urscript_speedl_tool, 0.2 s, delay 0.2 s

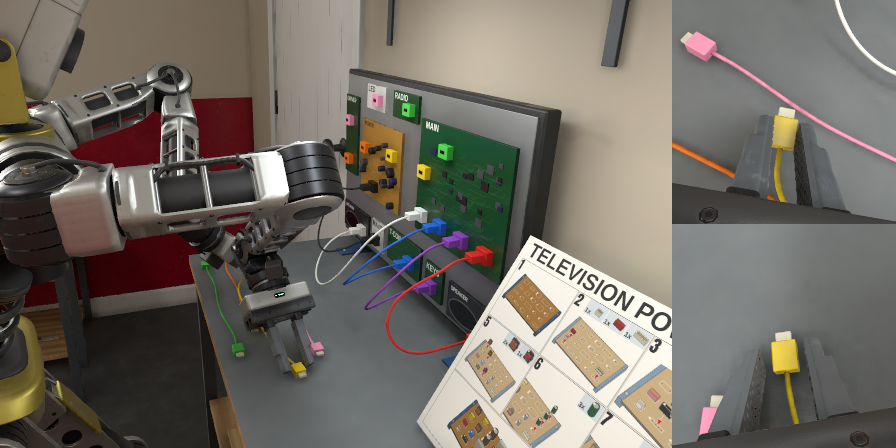R -55 507 741, 36 71 -60, -86 0 -52, 30. L -164 476 1027, 54 71 45, 64 0 -77, 17. Base. Camera 524, 1 35 94, 100 -1 0

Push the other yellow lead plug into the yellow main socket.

speedl(in_tool([0.005, 0.000, -0.010, 0.00, 0.00, 0.00]), a=5) # right
rq_move(255) # right
speedl(in_tool([0.027, 0.008, -0.001, -0.05, 0.01, 0.05]), a=5) # left
rq_move(255) # left
set_base([0.000, 0.000, 0.00])
